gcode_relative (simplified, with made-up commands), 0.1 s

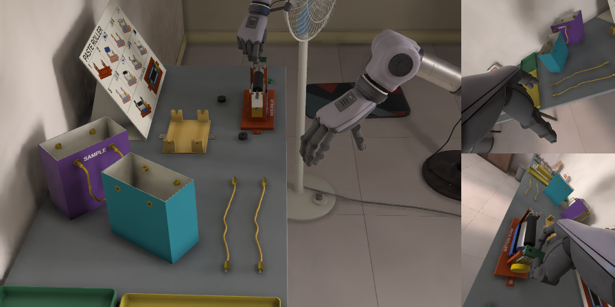R 393 -408 125, 1 0 -100, 54 84 1, 6, tips 16 31 108, 22 60 110, 5 45 63, -12 43 56, -28 40 51. L 400 320 287, 0 0 -100, -100 0 0, 96, tips 15 12 123, 26 -105 124, 5 -106 125, -16 -106 122, -40 -102 103. Base. Camera 787 1354 1041, -14 -81 -57, -98 19 -3

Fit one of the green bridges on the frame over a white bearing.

T1 G91 G1 X-0.3 Y3.0 Z-0.6 A0.1 B0.0 C2.2 S0.0
